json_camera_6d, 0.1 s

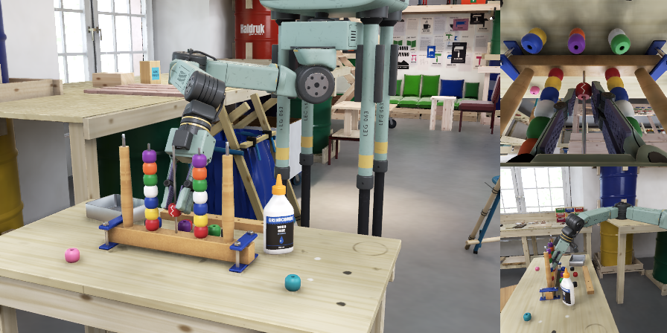R -147 70 1064, -21 94 -28, 92 9 -38, 26. Camera 414, 0 -97 -23
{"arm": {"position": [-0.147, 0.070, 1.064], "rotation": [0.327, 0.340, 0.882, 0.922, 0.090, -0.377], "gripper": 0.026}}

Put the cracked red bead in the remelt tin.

{"arm": {"position": [-0.147, 0.022, 1.053], "rotation": [0.327, 0.339, 0.882, 0.922, 0.090, -0.376], "gripper": 0.000}}
